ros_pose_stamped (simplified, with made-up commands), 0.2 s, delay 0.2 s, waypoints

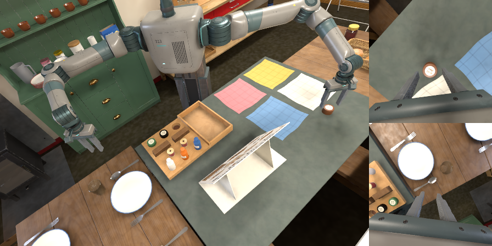R 604 -344 219, 1 0 -100, 19 -98 0, 41. L 108 825 63, 0 0 -100, 27 -96 0, 76. Base. Camera 1026 367 985, -60 -28 -75, -21 96 -19
right_pose: {position: {x: 0.6036, y: -0.3442, z: 0.2186}, orientation: {x: 0.995, y: 0.095, z: 0.003, w: 0.001}}
right_gripper: {position: 0.0406}
left_pose: {position: {x: 0.1082, y: 0.8247, z: 0.0625}, orientation: {x: 0.990, y: 0.139, z: 0.001, w: 0.002}}
left_gripper: {position: 0.0762}
base: {forward: 0.0000, left: 0.0000, turn_left: 0.000}

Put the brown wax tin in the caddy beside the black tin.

right_pose: {position: {x: 0.6036, y: -0.3448, z: 0.2184}, orientation: {x: 0.995, y: 0.095, z: 0.003, w: 0.001}}
left_pose: {position: {x: 0.1079, y: 0.8253, z: 0.0349}, orientation: {x: 0.990, y: 0.139, z: 0.006, w: 0.002}}
base: {forward: 0.0000, left: -0.0001, turn_left: -0.001}
